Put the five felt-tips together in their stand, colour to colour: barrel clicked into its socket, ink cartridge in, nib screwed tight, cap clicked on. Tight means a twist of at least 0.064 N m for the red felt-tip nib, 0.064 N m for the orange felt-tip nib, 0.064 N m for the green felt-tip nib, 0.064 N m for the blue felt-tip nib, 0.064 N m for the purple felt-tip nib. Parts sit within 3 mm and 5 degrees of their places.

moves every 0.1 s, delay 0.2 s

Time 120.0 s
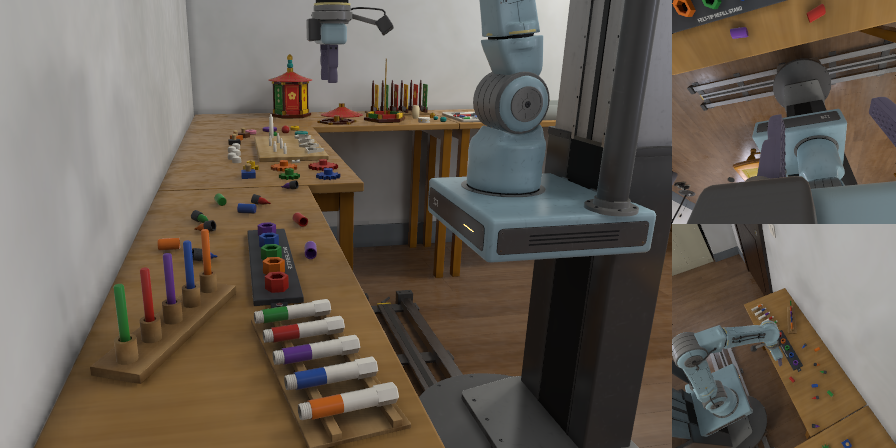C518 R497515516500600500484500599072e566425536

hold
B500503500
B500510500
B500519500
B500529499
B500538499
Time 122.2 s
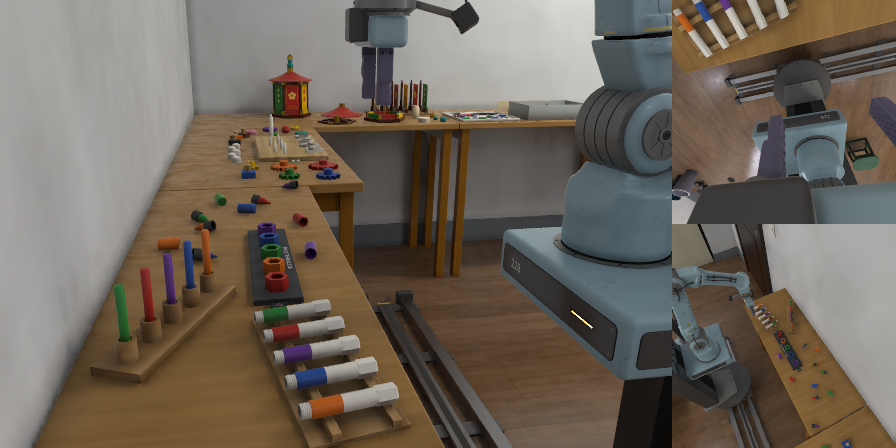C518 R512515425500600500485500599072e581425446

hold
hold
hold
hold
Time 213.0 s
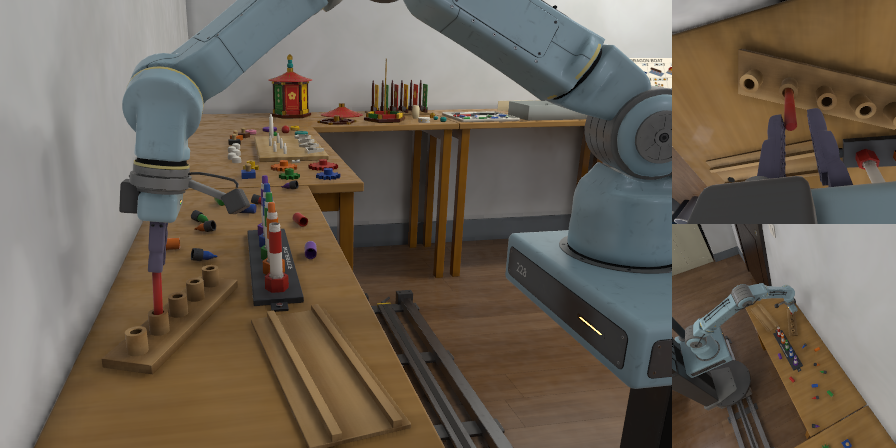C518 R444564416488599489482508598021e515471446

hold
hold
hold
hold
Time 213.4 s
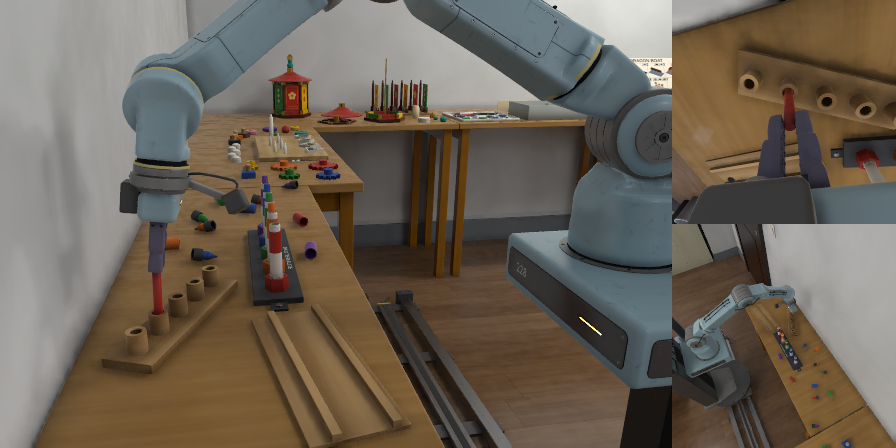C518 R444564416488599489482508598010e515471446

R500499500
R500494500
R500487501
R501478502
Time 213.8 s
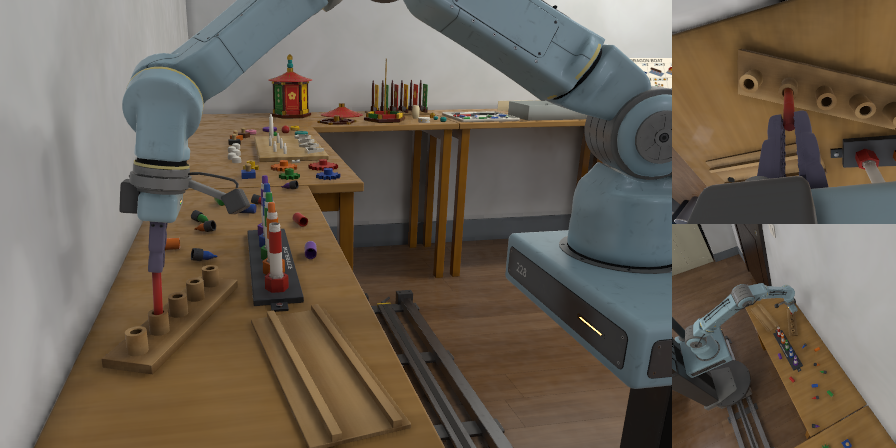C518 R444563416488599490482508598009e515470446

R503470503500501500500
R510467510501505500500
R518468519502510499500
R526470527502514498500
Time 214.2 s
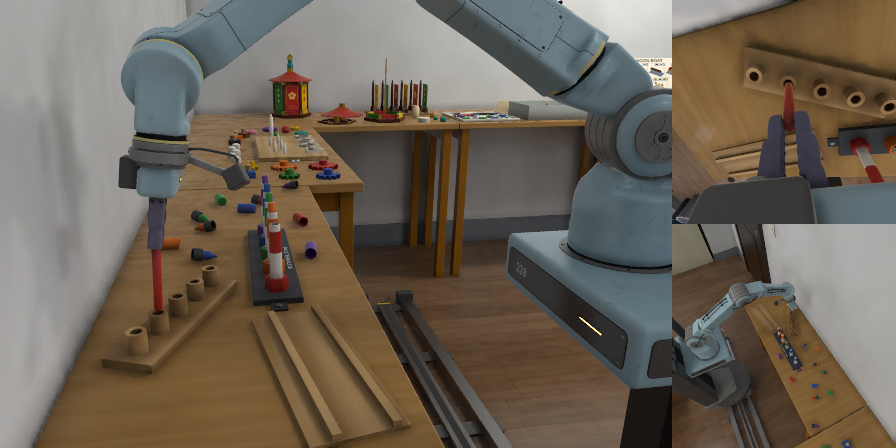C518 R444555417488599490483508598009e518466446

R532473531503516498500
R535476534503517498500
R536479536503517498500
R537483537503517498500
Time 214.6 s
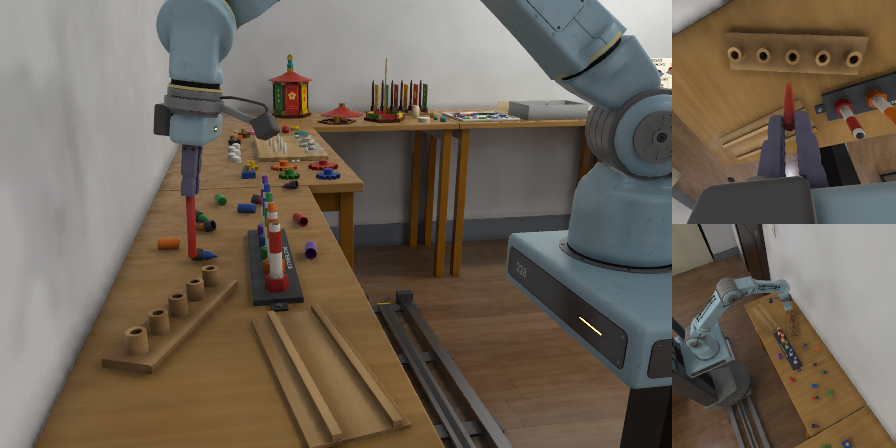C518 R455541427488599495503505600009e530452449

R535488535502516498500
R528497529501512498500e521487509
R521505521501508498500e512493508
R511510511
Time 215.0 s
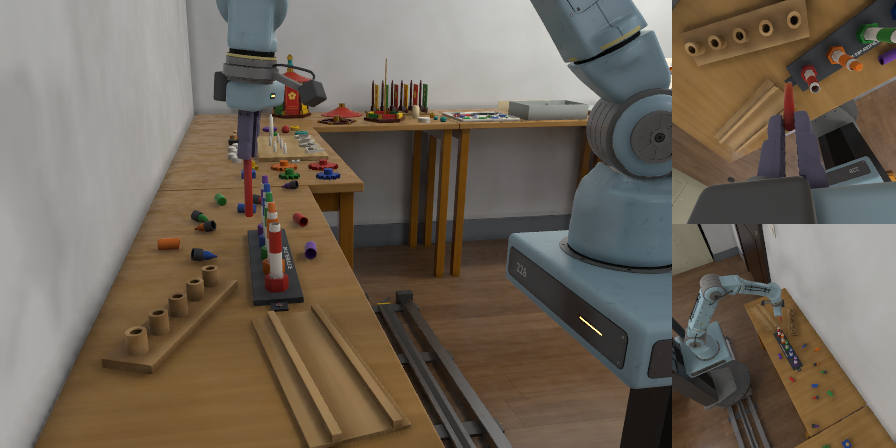C518 R471534443490599501528502596009e545441451

R504511503
R501508500
R500503500
hold
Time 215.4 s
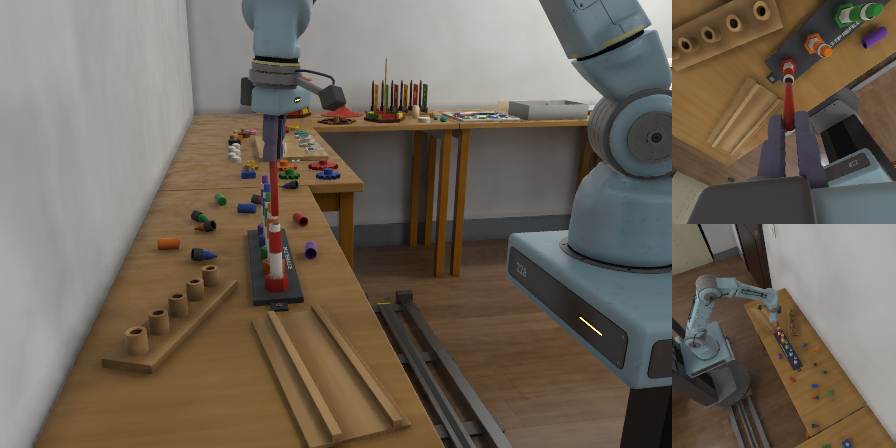C518 R477537448492600503535500594009e547439453

hold
hold
R499501500500500501500
R499502500
R500504500
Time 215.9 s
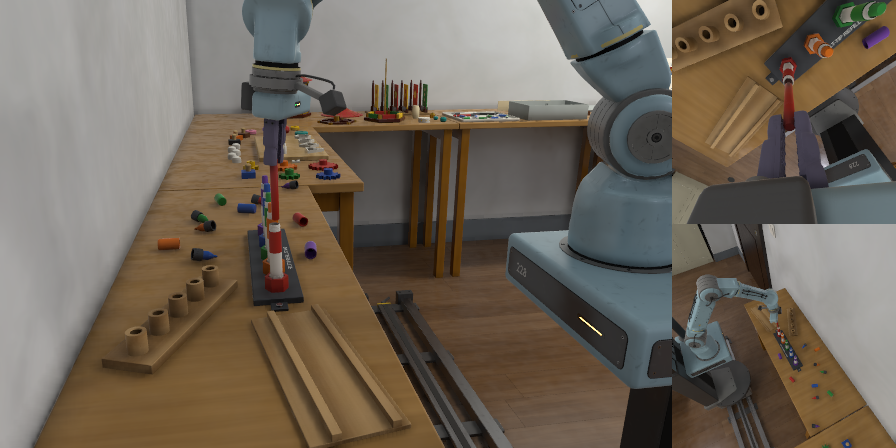C518 R477538448492600503534500594009e547439453

R500506501
R500507501
R500507500
R500506499
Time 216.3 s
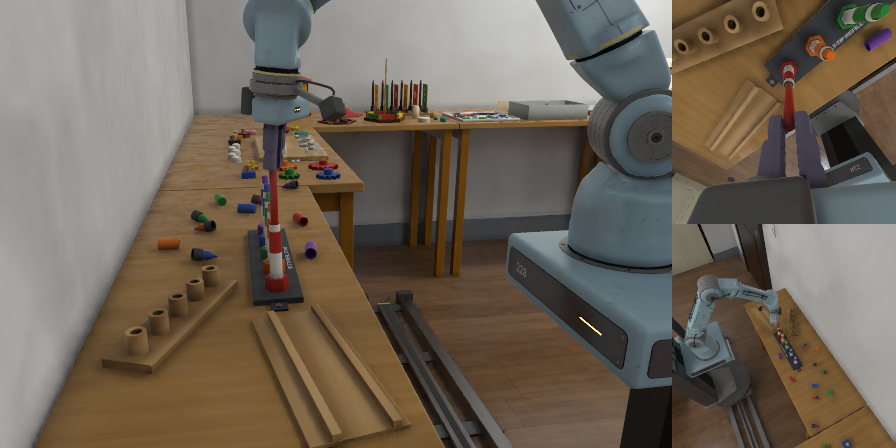C518 R476540448491600503534500594009e546440453

R500507500
R500507500
hold
R500504500500500500500
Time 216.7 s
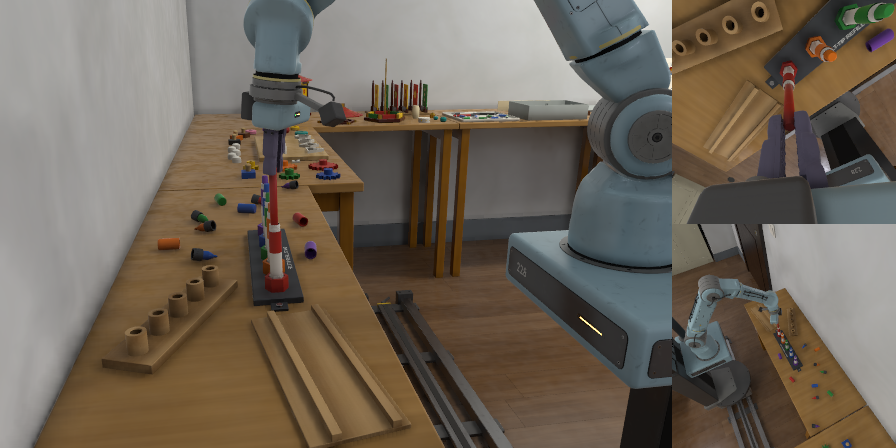C518 R476541448491600503534500594009e545440453

hold
R500504500
R500509500
R500516500
R500522500
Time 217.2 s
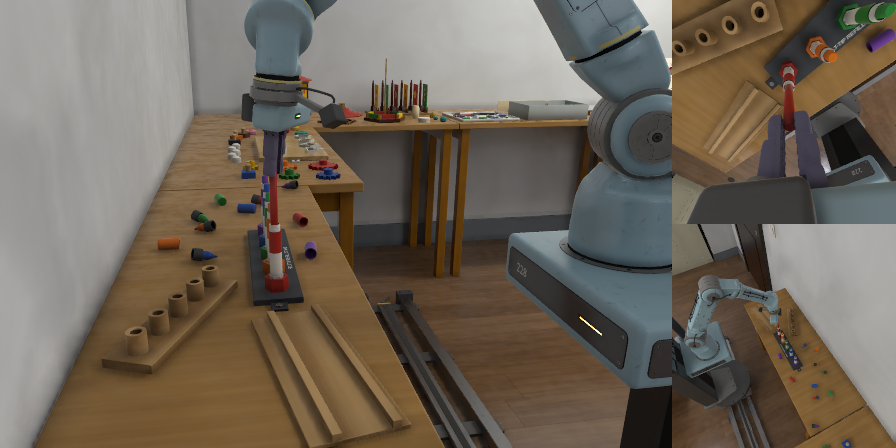C518 R476542448490599503534500594009e545441453

R500526499
R500528499
R500528500
R500527500
